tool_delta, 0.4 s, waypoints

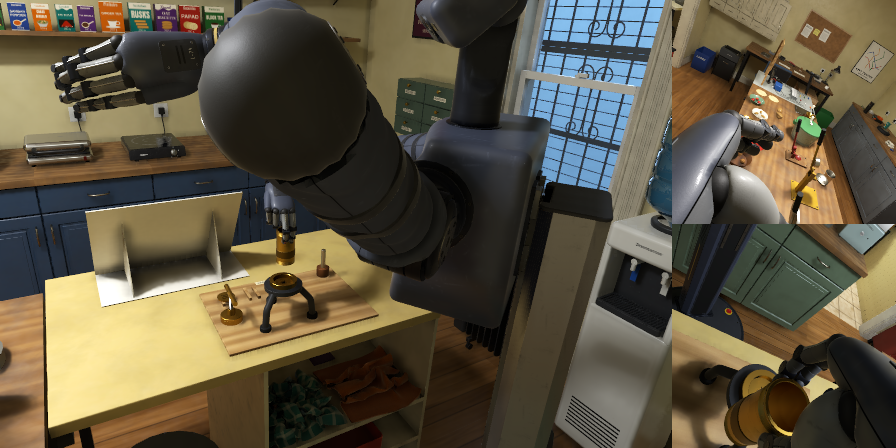R -109 538 1176, 0 100 1, 28 1 -96, 41, tips 15 19 124, 24 75 125, 6 75 125, -10 43 56, -22 42 51. L -271 80 622, -76 37 53, 60 9 79, 96, tips 15 12 123, 21 -106 124, 4 -106 125, -13 -107 122, -28 -104 102. Base. Camera 760, 2 39 92, 100 -4 0

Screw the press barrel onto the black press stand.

R488542502499500465486t502529492i499486498m500485495r500500500l500500500 L500500499500500500500 B500500500
